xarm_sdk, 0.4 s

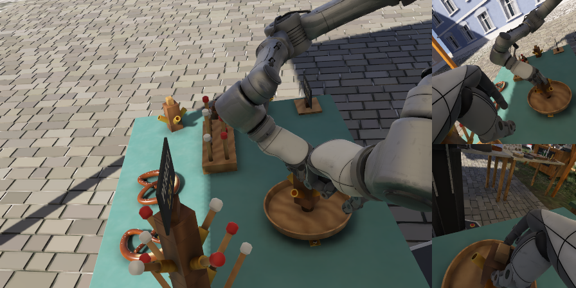R 504 -80 143, -31 -19 -93, -51 86 -1, 24, tips 14 22 134, 17 76 135, 7 49 68, -11 46 60. L 579 207 322, -8 -29 -96, -27 93 -26, 12, tips 15 -31 134, 16 -71 136, 7 -47 80, -11 -44 71. Base. Camera 835 669 772, -15 -83 -54, -96 26 -13
right.set_servo_cartesian([504.3, -79.6, 142.9, -179.3, -21.4, -149.9])
right.set_gripper_position(200)
right.move_thumb(13.8, 21.6, 133.9)
right.move_index(17.0, 75.8, 135.5)
right.move_middle(7.1, 48.6, 67.5)
right.move_ring(-10.9, 46.3, 60.0)
left.set_servo_cartesian([578.8, 206.9, 321.9, -165.0, -8.6, -166.1])
left.set_gripper_position(97)
left.move_thumb(15.3, -30.8, 134.2)
left.move_index(16.3, -70.7, 135.8)
left.move_middle(7.2, -46.9, 79.7)
left.move_ring(-10.9, -43.8, 70.9)
base.move(0.0, 0.0, 0.0)

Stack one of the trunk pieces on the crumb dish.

right.set_servo_cartesian([503.8, -79.5, 134.5, -179.3, -21.4, -149.9])
right.set_gripper_position(75)
right.move_thumb(15.8, 42.5, 129.0)
right.move_index(19.4, 54.8, 129.4)
right.move_middle(7.1, 48.6, 67.4)
right.move_ring(-10.8, 45.9, 60.1)
left.set_servo_cartesian([578.9, 206.7, 321.9, -165.1, -8.6, -166.1])
left.set_gripper_position(98)
left.move_thumb(15.1, -31.1, 134.2)
left.move_index(16.2, -70.4, 135.8)
left.move_middle(7.1, -47.0, 79.9)
left.move_ring(-10.9, -43.6, 70.7)
base.move(0.1, 0.1, 0.0)
